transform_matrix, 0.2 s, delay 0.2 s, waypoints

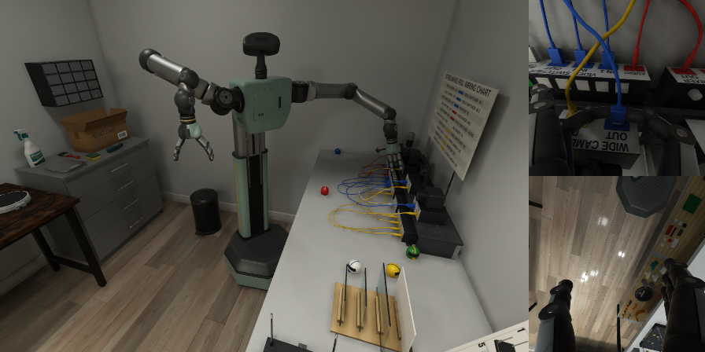R 269 -468 347, 0 0 -100, 42 91 0, 126, tips 0 -75 145, 23 74 147, 0 74 147, -23 74 147. L 500 662 98, 27 16 -95, -61 79 -4, 15, tips 0 19 128, 23 -95 135, 0 -14 131, -23 -103 128. Base. Camera 1271 -719 764, -76 45 -46, 52 85 -2
right matrix: -0.906 0.423 -0.004 0.269 0.423 0.906 0.001 -0.468 0.004 0.000 -1.000 0.347; gripper: 0.126; thumb: 0.000 -0.075 0.145; index: 0.023 0.074 0.147; middle: 0.000 0.074 0.147; ring: -0.023 0.074 0.147
left matrix: -0.743 -0.612 0.271 0.500 -0.593 0.790 0.157 0.662 -0.311 -0.044 -0.950 0.098; gripper: 0.015; thumb: 0.000 0.019 0.128; index: 0.023 -0.095 0.135; middle: 0.000 -0.014 0.131; ring: -0.023 -0.103 0.128
base: 0.000 0.000 0.000

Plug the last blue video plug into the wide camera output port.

right matrix: -0.907 0.421 0.000 0.270 0.421 0.907 0.003 -0.468 0.001 0.003 -1.000 0.347
left matrix: -0.743 -0.612 0.272 0.503 -0.593 0.790 0.157 0.664 -0.311 -0.045 -0.949 0.099; gripper: 0.001; thumb: 0.000 0.009 0.123; index: 0.023 -0.100 0.131; middle: 0.000 0.004 0.120
